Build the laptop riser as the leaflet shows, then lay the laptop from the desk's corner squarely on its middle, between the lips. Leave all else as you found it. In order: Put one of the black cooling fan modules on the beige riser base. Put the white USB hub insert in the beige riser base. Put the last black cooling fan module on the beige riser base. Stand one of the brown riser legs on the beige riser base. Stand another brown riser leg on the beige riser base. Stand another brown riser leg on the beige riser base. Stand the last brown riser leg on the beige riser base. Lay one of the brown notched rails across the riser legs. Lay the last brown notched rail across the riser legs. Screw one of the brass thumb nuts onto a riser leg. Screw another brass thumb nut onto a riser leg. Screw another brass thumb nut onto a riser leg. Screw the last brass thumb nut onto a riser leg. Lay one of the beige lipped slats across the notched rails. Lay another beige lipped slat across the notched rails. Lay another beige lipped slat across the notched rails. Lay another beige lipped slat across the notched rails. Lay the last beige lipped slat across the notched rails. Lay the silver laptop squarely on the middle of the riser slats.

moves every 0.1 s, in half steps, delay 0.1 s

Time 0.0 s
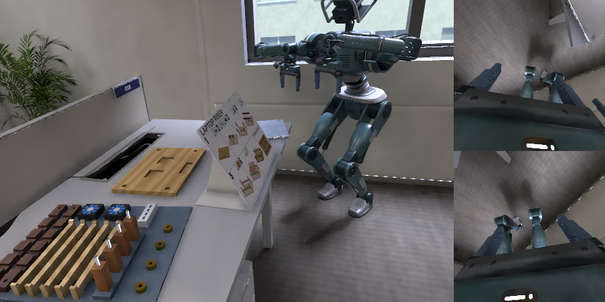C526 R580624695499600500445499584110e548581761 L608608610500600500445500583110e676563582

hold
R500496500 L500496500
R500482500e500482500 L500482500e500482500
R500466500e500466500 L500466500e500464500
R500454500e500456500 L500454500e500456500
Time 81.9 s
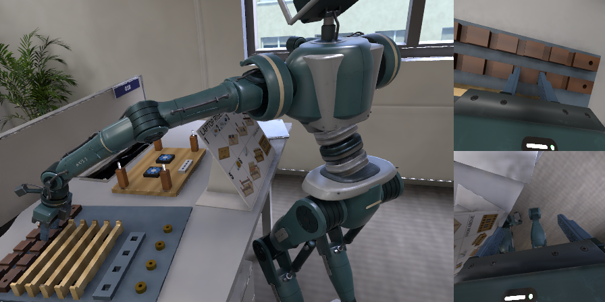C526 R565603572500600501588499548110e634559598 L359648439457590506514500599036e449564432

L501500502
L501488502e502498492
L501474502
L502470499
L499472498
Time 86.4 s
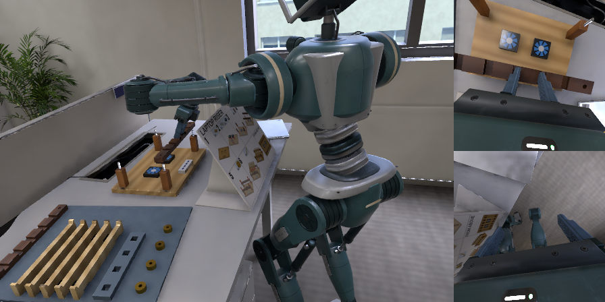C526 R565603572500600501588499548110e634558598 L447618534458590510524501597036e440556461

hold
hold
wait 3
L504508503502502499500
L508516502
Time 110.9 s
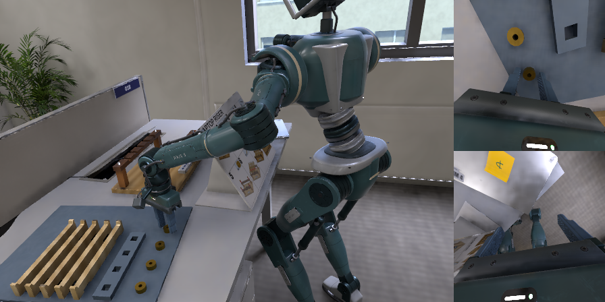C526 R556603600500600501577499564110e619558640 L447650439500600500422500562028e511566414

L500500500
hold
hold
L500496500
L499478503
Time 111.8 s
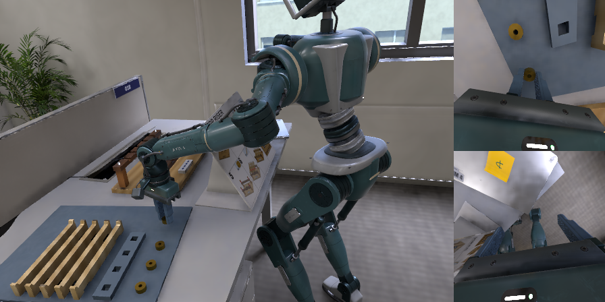C526 R557603600500600501577499564110e619559640 L446640444500600500419500558024e510564414

L478444613500474500500e436500522
L475450619500472500500e424498528
L475454619500472500500e419496536
L478458608500474500500e422494541
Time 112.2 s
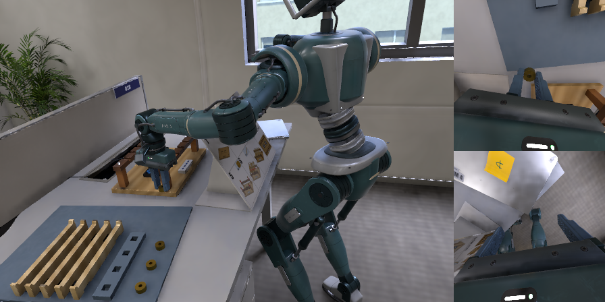C526 R557603600500600501577499564110e619559640 L441628468500600500409500541024e494563420

L482462595502476499500e432496542
L486472570502482499500
L490482547500488500500
L495492524
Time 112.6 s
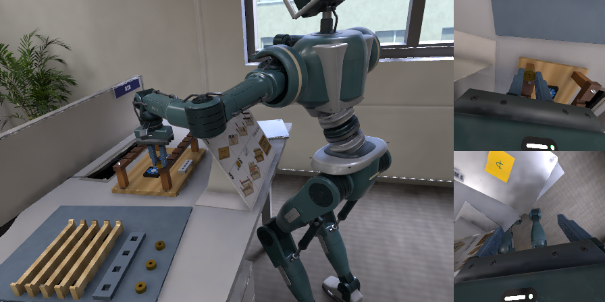C526 R556603600500600501577499564110e619558640 L437620487500600500404500527024e482562428

hold
hold
hold
hold
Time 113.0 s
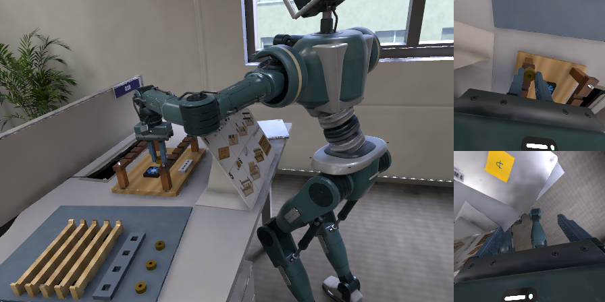C526 R556603600500600501577499564110e619558640 L437620489500600500403500525024e481562429

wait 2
L503506510501500502500
L508510518503500501500
L507510517
L504508511
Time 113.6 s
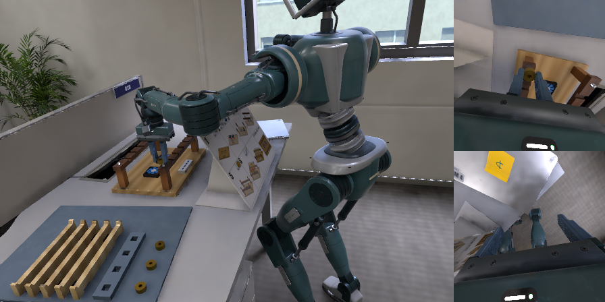C526 R556603600500600501577499564110e619558640 L438621491500600501403500525024e480561430

L501508506
L501510502
L500510500
L500508500500508500500
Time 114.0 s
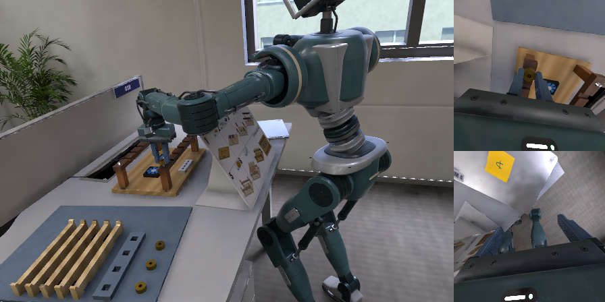C526 R556603600500600501577499564110e619558640 L438623492500600501403500525024e480561430

L500504500500548500500
L500502500500590500500
L500502500499608503500
L500502500499612503500e501504502
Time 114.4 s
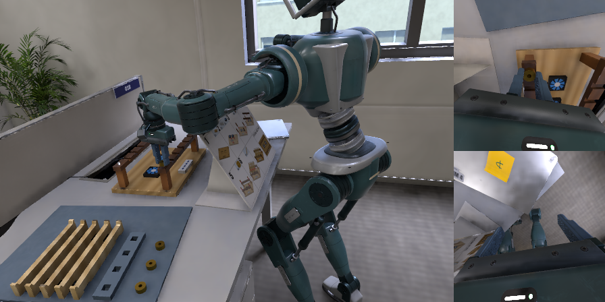C526 R557603600500600501577499564110e619558640 L438624492500600501424500565024e480560430

L498502501500614500500
L498502501500614500500
L498502501501614502500
L501502502501614502500e503504498
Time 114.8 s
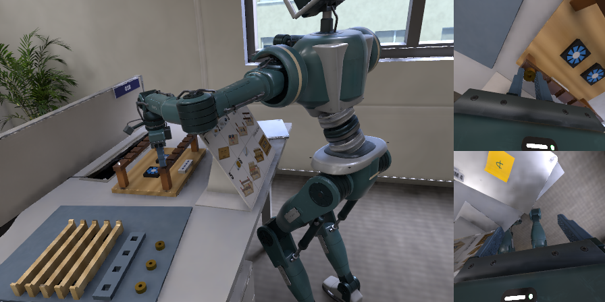C526 R557603600500600501577499564110e619558640 L438624492500600501489499599023e479561430

L501502502501612502500
L501502502501612502500
L501502502500614500500
L500502500500614500500
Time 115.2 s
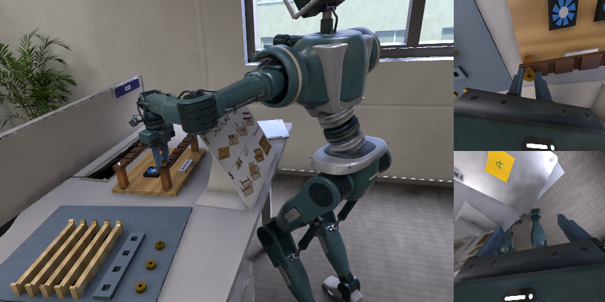C526 R557603600500600501577499564110e619558640 L438624492500600501568500573023e480561430

L500502500500614500500e503502498
L500502500501614502500
L500502500501614502500
L500502500501614502500
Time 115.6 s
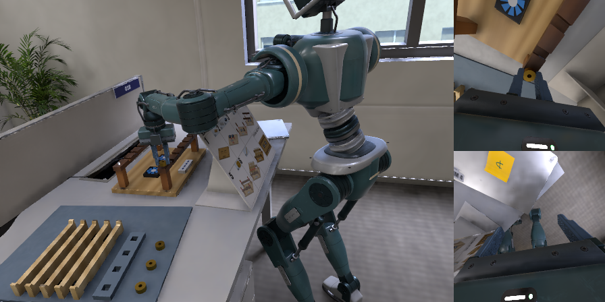C526 R557603600500600501577499564110e619558640 L438624492500600501599500485023e480560430

L500502500501612502500e501502502
L500502500501612502500
L500504500501614502500
L500504500499614503500e501504502
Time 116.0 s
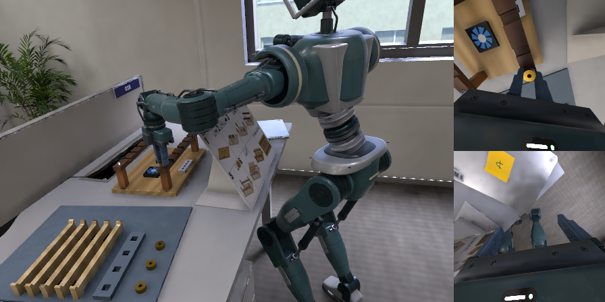C526 R557603600500600501577499564110e619558640 L438624492500600501553501415023e480560430

L500502500499614503500
L500504500501614502500
L500504500501614502500
L500502500500606500500
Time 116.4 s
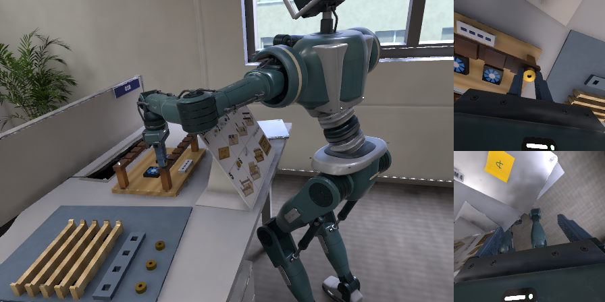C526 R557603600500600501577499564110e619558640 L438624492500600501470501404023e480560430

L498502501500566500500
hold
L500502500
hold
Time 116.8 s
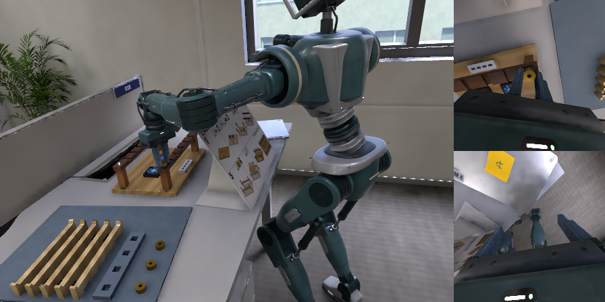C526 R557603600500600501577499564110e619558640 L438624492500600500435500424023e480560430

L500502500500492500510e503506501
L500502500502450499509e502508499
L498502501502406499500
L500500500500386500500
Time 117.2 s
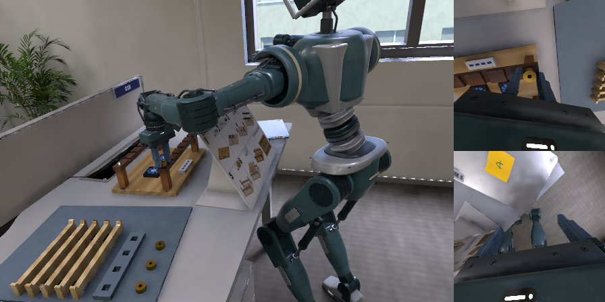C526 R556603600500600501577499564110e619558640 L438624492500600501448501415032e480561430

L501498502500384500500
L500498500500382500500e501502502
L500498500502382499500
L500500500502382499500
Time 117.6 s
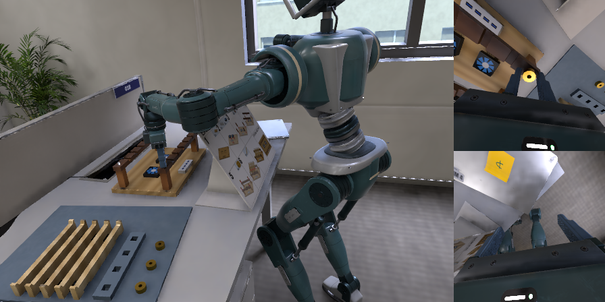C526 R556603600500600501577499564110e619558640 L438624492500600501532501405032e480560430

L500500500499384498500e499504503
L500500500499384498500
L498498501502382499500
L500498500502382499500
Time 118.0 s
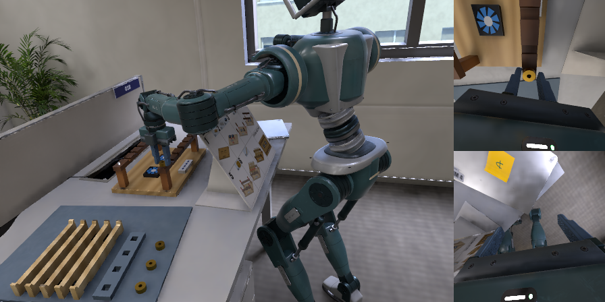C526 R556603600500600501577499564110e619558640 L438624492500600501594501465032e480561430

L500498500499382498500e499504503
L501500502499382498500
L500500500502384499500
L500500500502384499500
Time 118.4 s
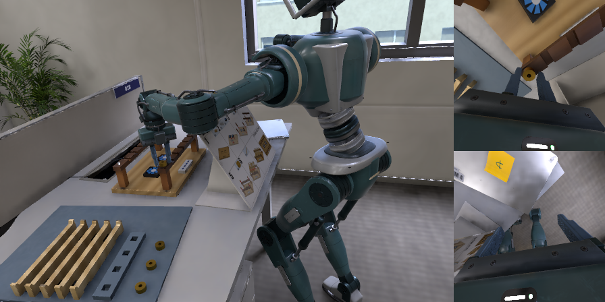C526 R556603600500600501577499564110e619558640 L438624492500600501580500561032e480561430

L500500500499382498500
L500500500499382498500e499504503
L500500500502382499500
L500500500502384499500
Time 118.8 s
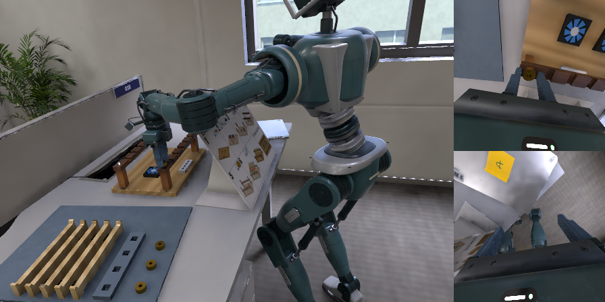C526 R556603600500600501577499564110e619558640 L438624492500600501503499600032e480561430

L500500500499384498500
L500500500499382498500e501508502
L500500500500382500500
L500500500500382500500
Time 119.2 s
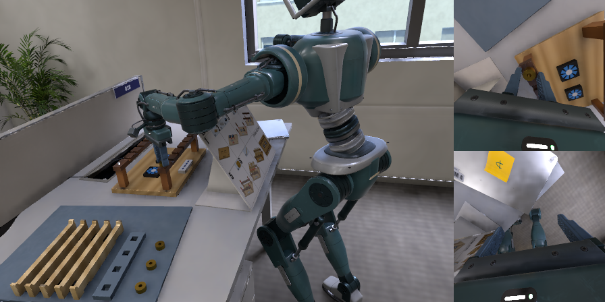C526 R556603600500600501577499564110e619558640 L438624492500600501424500565032e480562430

L500500500500390500500
L500500500502432499500
L500500500502486499484
L500500500500546500500
